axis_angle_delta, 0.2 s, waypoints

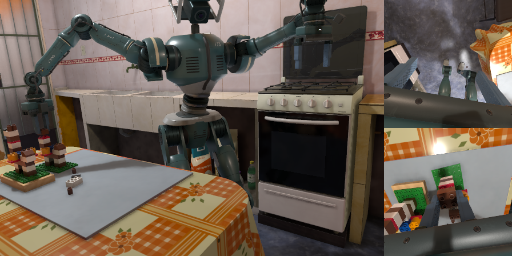R -45 -688 168, 0 0 -100, -63 78 0, 30. L 515 213 374, 0 0 -100, 0 -100 0, 110. Base. Camera 1267 -522 411, -91 35 -23, 37 93 -6

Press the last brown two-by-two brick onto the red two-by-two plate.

right position: 0.0 0.0 0.0; rotation: -0.30 0.11 0.95 0.2; gripper: 0.0
left position: 0.0 0.0 0.0
